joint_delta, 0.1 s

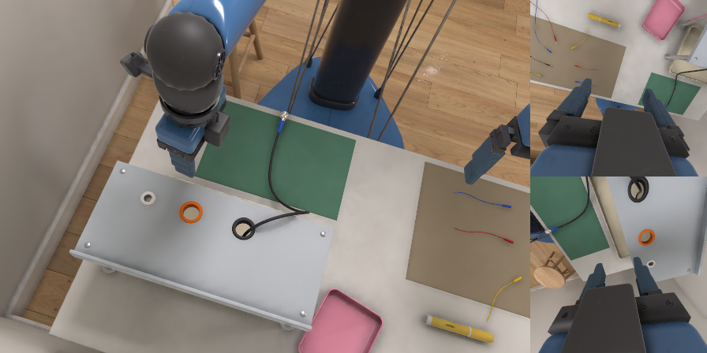R joints 10 23 84 0 -107 -86, 563 -300 1024, 0 0 -100, 97 -25 0, 53. L joints -10 15 106 0 -110 10, 535 136 1077, 18 -3 -98, 0 -100 3, 94. Torso joints 845. Camera 837 -203 1613, -40 1 -92, -18 98 9

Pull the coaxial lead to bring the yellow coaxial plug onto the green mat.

R453531460500509382493 L499500499500500501500
